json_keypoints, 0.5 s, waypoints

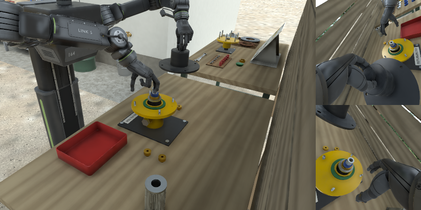R 508 -77 206, 0 -1 -100, 86 50 -1, 68, tips 13 -1 105, 20 79 105, 5 80 105, -8 34 55, -18 33 50. L 507 221 291, 0 0 -100, -71 71 0, 27, tips 13 -19 104, 20 -58 105, 6 -58 105, -8 -35 47, -18 -35 43. Base. Camera 906 -682 572, -42 75 -51, 86 51 4
{"right": {"points": [508.5, -75.9, 326.3, 470.1, -98.9, 206.6, 546.1, -54.7, 206.0], "thumb": [12.5, -1.0, 104.7], "index": [19.6, 79.2, 105.3], "middle": [5.5, 79.9, 105.1], "ring": [-8.3, 34.0, 55.1], "little": [-17.9, 32.7, 49.6]}, "left": {"points": [506.4, 221.2, 411.1, 490.1, 237.5, 291.0, 523.3, 204.5, 291.2], "thumb": [12.7, -18.8, 104.4], "index": [19.9, -58.3, 105.1], "middle": [5.8, -58.2, 105.4], "ring": [-8.1, -35.2, 46.8], "little": [-18.4, -35.1, 42.8]}, "base": [0.0, 0.0, 0.000]}

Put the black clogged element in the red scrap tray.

{"right": {"points": [507.1, 4.0, 318.1, 469.0, -18.2, 198.1, 545.0, 26.1, 198.1], "thumb": [12.4, -1.1, 104.7], "index": [19.7, 78.7, 106.2], "ring": [-8.3, 33.9, 55.3], "little": [-17.3, 32.9, 49.6]}, "left": {"points": [506.4, 225.7, 413.8, 495.4, 237.3, 293.8, 518.2, 214.7, 293.8], "thumb": [14.1, -36.0, 99.4], "index": [18.8, -50.9, 103.2], "middle": [5.0, -50.0, 102.3], "ring": [-8.2, -34.5, 47.3], "little": [-18.1, -35.1, 42.7]}, "base": [0.1, 0.0, 0.000]}
